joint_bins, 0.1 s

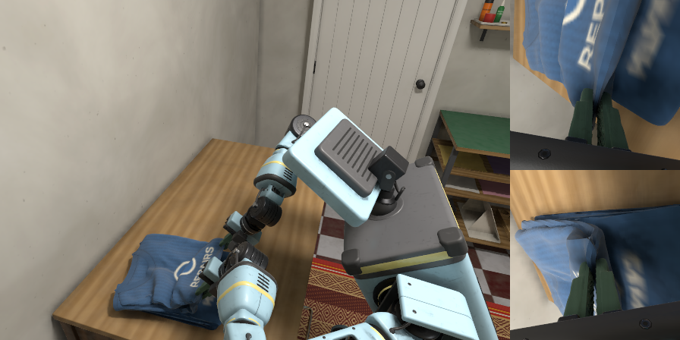R joints 148 15 -119 111 66 -65 14, 558 -40 112, 62 0 -78, -78 -1 -62, 5. L joints 130 42 -100 121 54 -78 -4, 559 157 114, 63 0 -78, -78 0 -63, 7. Torso joints 345. Base. Camera 297 727 899, 18 -83 -53, -97 -24 3

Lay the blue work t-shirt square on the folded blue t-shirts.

127 128 128 131 127 127 130 10 126 128 127 131 125 127 131 12 128 128 128 128
